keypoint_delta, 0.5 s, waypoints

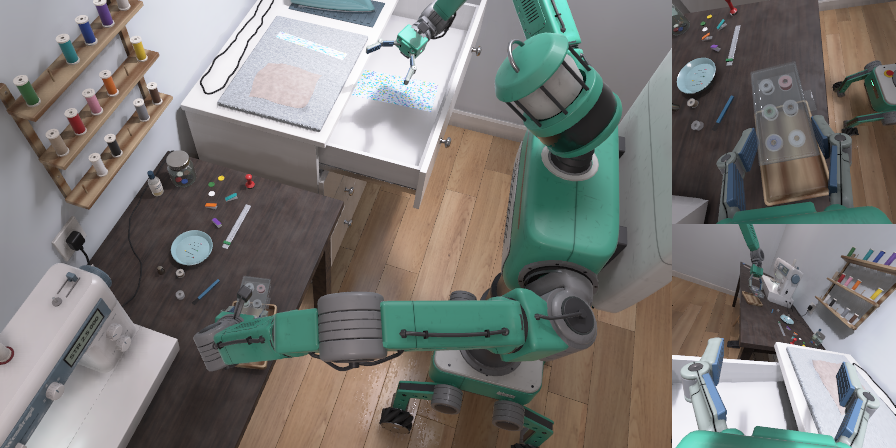R 134 1015 1220, -67 19 -72, -74 -25 63, 116. L -200 1163 558, 10 75 66, 99 0 -15, 64. Base. Camera 2014, 0 82 57, 100 0 0

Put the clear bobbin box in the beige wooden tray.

R500500500500500500500500500 L489544460486499505503500497
